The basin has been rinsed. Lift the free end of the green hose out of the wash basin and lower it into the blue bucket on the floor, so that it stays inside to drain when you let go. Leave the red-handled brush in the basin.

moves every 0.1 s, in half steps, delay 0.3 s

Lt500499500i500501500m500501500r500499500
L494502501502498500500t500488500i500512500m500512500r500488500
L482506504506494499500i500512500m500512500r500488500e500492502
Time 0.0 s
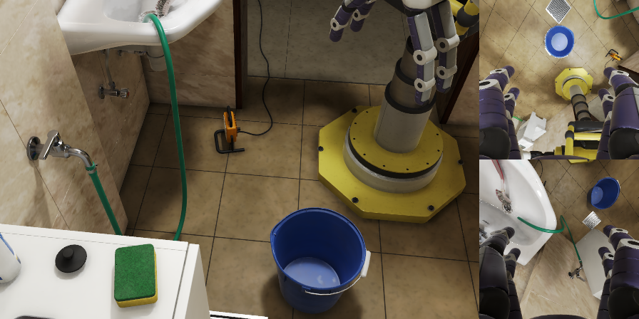C550 R454633510500600500558500418202t529383735i529616735m471616735r471384735e467601615 L567651446500600500442500582202t529617735i529383734m471383734r471617734e641621372

L469512509512490497500t500490500i500511500m500511500r500489500e504488501
L458516514516488498500t500494500i500511500m500511500r500489500e507482503
L443522519522484499500t500495500i500511500m500511500r500489500e507476505
L431528522526480498500t500494500i500511500m500511500r500489500e507476505
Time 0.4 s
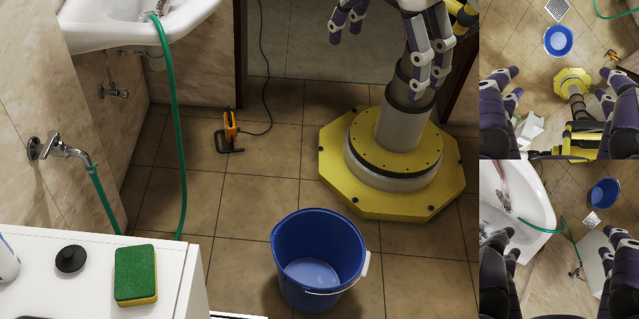C550 R454633510500600500558500418202t529383735i529616735m471616735r471384735e467601615 L565652447501600503440498580185t529605735i529395735m471395735r471605735e641620372

L425530523528476498500t500493500i500511500m500511500r500489500e493496504
L423530522529474500500t500492500i500511500m500511500r500489500e482524500
L419532523529474500500t500492500i500511500m500511500r500489500e477542497
L419532525529474500500t500492500i500511500m500511500r500489500e477548497
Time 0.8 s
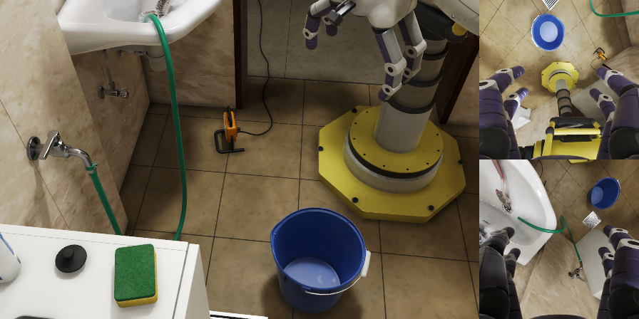C550 R454633511500600500558500418202t529383735i529616735m471616735r471384735e467601615 L552657452504598518430490571165t529598735i529408735m471408735r471592735e641615374

L419532525529474500500t500491500i500512500m500512500r500489500e475546499
L419534523531474499500t500491500i500512500m500512500r500488500e477550499
L419534525530476497500t500491500i500512500m500512500r500488500e476548501
L417534525530474497500t500491500i500512500m500512500r500488500e474550502
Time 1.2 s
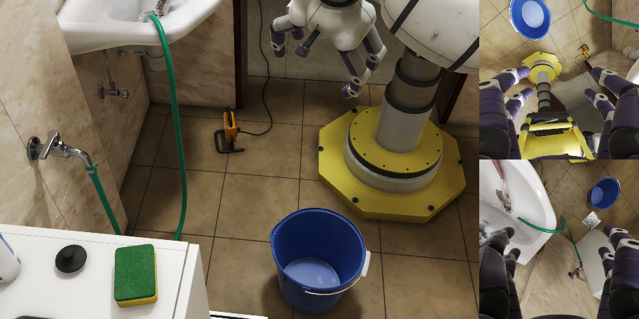C550 R455633510500600500558500418202t529383735i529616735m471616735r471384735e467601615 L533664459503591541416480551137t529586735i529423735m471423735r471577735e632624375

L417532525528474498500t500490500i500512500m500512500r500488500e476554503
L421532524528474498500t500490500i500512500m500512500r500488500e478564503
L419534525528474498500t500490500i500512500m500512500r500488500e477572505
L417536525530474495500t500489500i500512500m500512500r500488500
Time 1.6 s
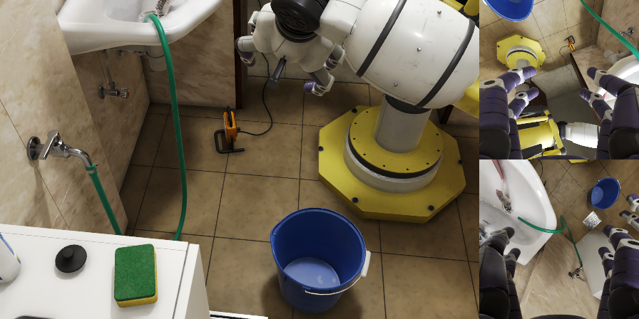C550 R454633511500600500558500418202t529383735i529616735m471616735r471384735e467601615 L518670464500582557409476533114t529576735i529436735m471436735r471564735e626631377

L417534525530472495500t500488500i500512500m500512500r500488500
L420532527530472495500t500488500i500512500m500512500r500488500
L417534525528472496500t500488500i500506500m500506500r500494500
L419534525528474496500t500487500i500506500m500506500r500494500
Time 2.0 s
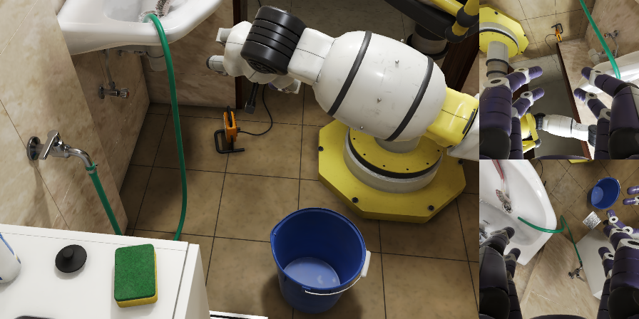C550 R454633510500600500558500418202t529383735i529616735m471616735r471384735e467601615 L500676470493570571403477513086t529562735i529450735m471450735r471550735e618643379

L420532527530472495500t500487500i500504500m500504500r500496500
L420532527530472495500t500496499i500506499m500506499r500494499
L419534525530472495500t500488496i500521494m500521494r500479494
L420534527528472496500t500494498i500507498m500507498r500493498
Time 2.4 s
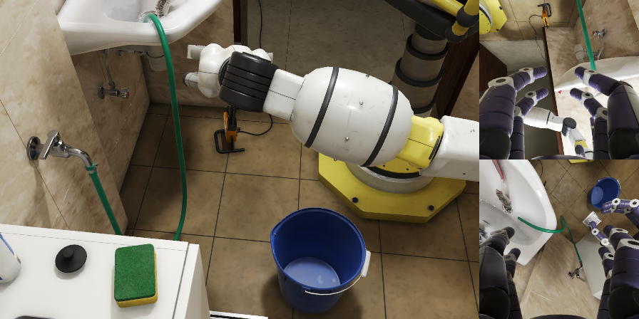C550 R454633511500600500558500418202t529383735i529616735m471616735r471384735e467601615 L483683476484555582402483492060t529546735i529460735m471460735r471540735e611655384

L427530523526474496500t500486497i500515495m500515495r500485495
L437524521523476495500t500503502i500488503m500488503r500512503
L450520515518480496500
L464516512514484499500r500513504
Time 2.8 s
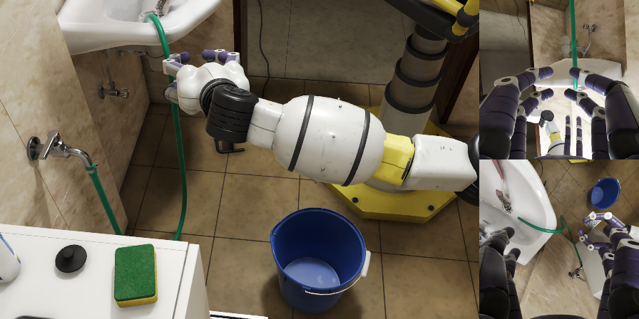C550 R454633510500600500558500418202t529383735i529616735m471616735r471384735e467601615 L466688482472539587404493472035t529535732i529474731m471474731r471527731e606668389

L479508507508490500500t500502501
hold
L498498500500496502500
hold
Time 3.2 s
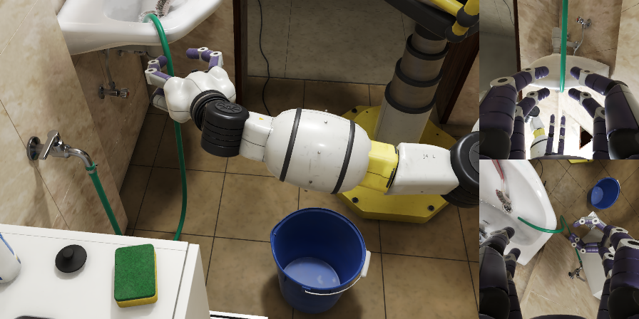C550 R454633511500600500558500418202t529383735i529616735m471616735r471384735e467601615 L456692486464530588408500462049t529538734i529463734m471463734r471537734e603676394

L500500500t500499500r500499500
L491504506t500497499i500504499m500504499r500495499
L478508519t500488497i500516496m500516496r500483495
L467514536500498500500t500496500i500504500m500504500r500495500
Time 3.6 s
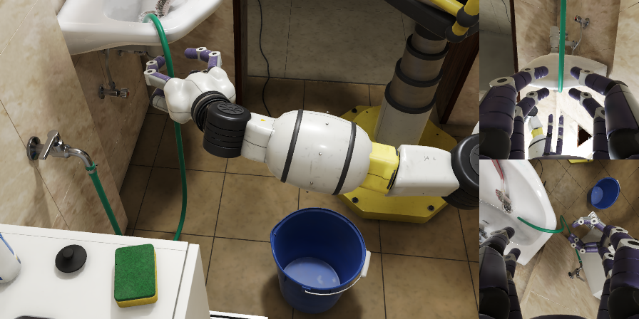C550 R454633510500600500558500418202t529383735i529616735m471616735r471384735e467601615 L455692486462529588408500460049t529538734i529463734m471463734r471537735e603678393

L464518547t500498501i500501501m500501501r500498501
L469516546t500499502i500499503m500499503r500501503
L478512540r500498501
L490506521t500496500i500504500m500504500r500496500
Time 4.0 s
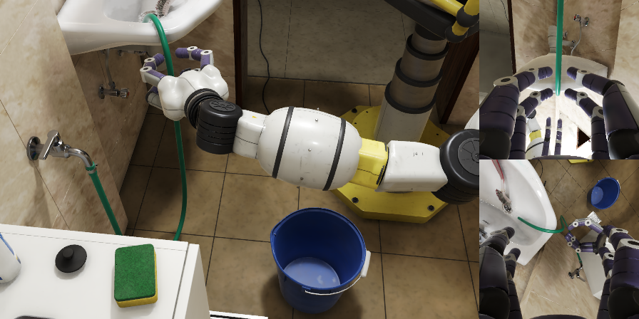C550 R454633511500600500558500418202t529383735i529616735m471616735r471384735e467601615 L450694491462529588408500460034t529530733i529471733m471471733r471528733e600678397

L498502509t500495500i500505500m500505500r500495500
Lt500495500i500505500m500505500r500495500
Lt500495500i500505500m500505500r500495500
Lt500495500i500505500m500505500r500495500
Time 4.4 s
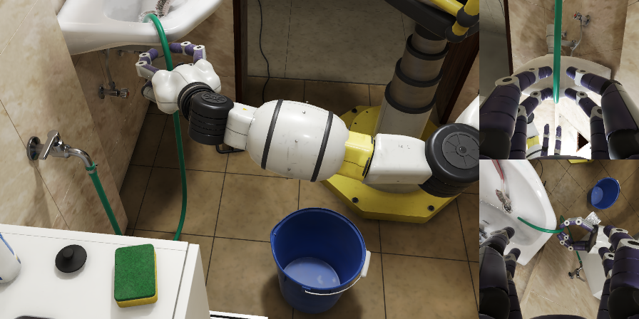C550 R454633510500600500558500418202t529383735i529616735m471616735r471384735e467601615 L447696498461529587409500460030t529528734i529472734m471472734r471527734e595679402

L500502500t500495500i500505500m500505500r500495500
Lt500495500i500505500m500505500r500495500
Lt500495500i500505500m500506500r500495500
Lt500494500i500506500m500507500r500494500
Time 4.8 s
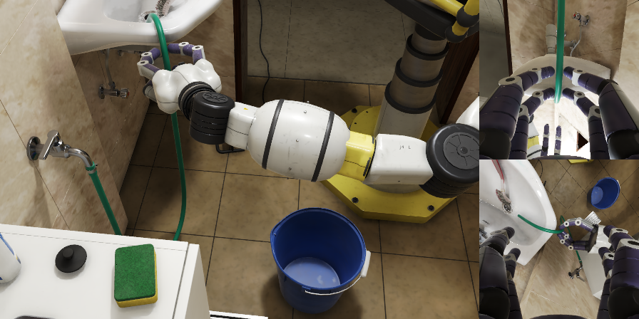C550 R454633510500600500558500418202t529383735i529616735m471616735r471384735e467601615 L447696498461529587409500459018t529521735i529478735m471477735r471521734e595679401

Lt500496498i500504498m500505498r500496498
Lt500483493i500523490m500523490r500477490
Lt500471486i500539480m500540480r500461480
Lt500465482i500549474m500549474r500452474
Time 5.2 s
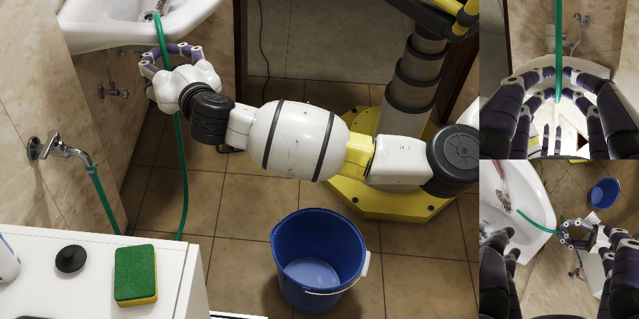C550 R454633510500600500558500418202t529383735i529616735m471616735r471384735e467601615 L447696498461529587409500459015t530520736i529479736m471479737r471520736e595680401

hold
Lt500466483i500548475
hold
hold
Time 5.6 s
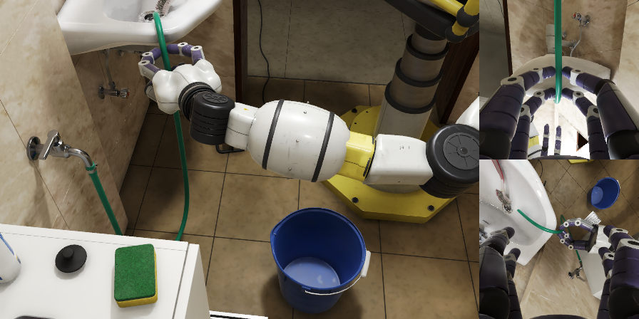C550 R454633511500600500558500418202t529383735i529616735m471616735r471384735e467601615 L447696498461529587409500459012t530518735i529480735m471480735r471519735e595680401

L506490488502500500500
L511478477
L518462461
L522450452502500502500
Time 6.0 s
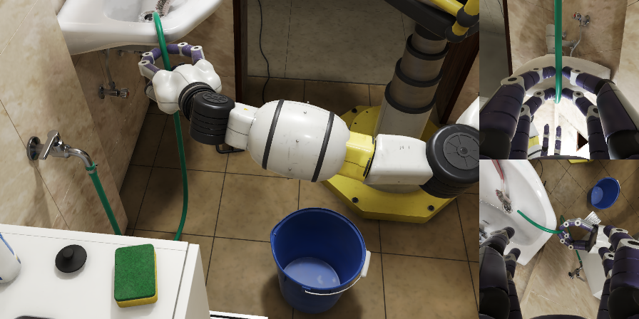C550 R454633511500600500558500418202t529383735i529616735m471616735r471384735e467601615 L447696498461529587409500459012t530518735i529480735m471480735r471519735e595680401

L527438436502498502500e535474463
L532432423502498502500e542466458
L532428417502498502500
L534428416504498501500
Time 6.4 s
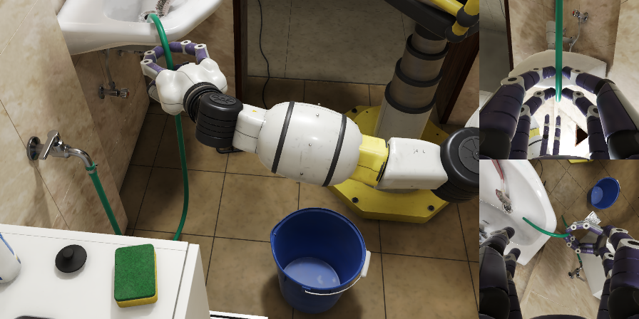C550 R454633511500600500558500418202t529383735i529616735m471616735r471384735e467601616 L451688489460528587409500458012t530518735i529480735m471480735r471519735e599677397

L534430416502498502500
L537434418
L542432414500498500500
L549440417498498498500
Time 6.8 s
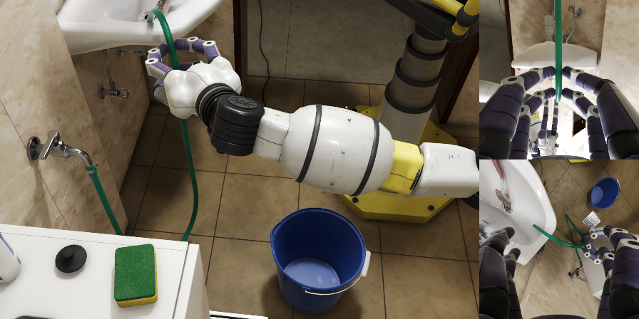C550 R454633511500600500558500418202t529383735i529616735m471616735r471384735e467601616 L457673471457526586411500455012t530518735i529480735m471480735r471519735e609670387

L559446417495498497500
L566456421491498496500
L580474426484500491500
L590490436479502488500
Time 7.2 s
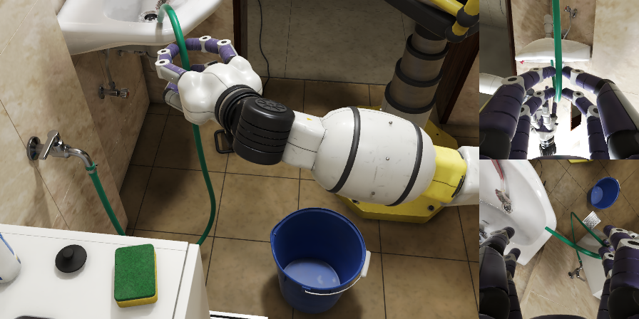C550 R454633510500600500558500418202t529383735i529616735m471616735r471384735e467601616 L467660453454528585412499453012t530518735i529480735m471480735r471519735e619663380

L595508448475502487500e573446469
L597524457472502486500
L597534468469504482500
L599544473467506481500
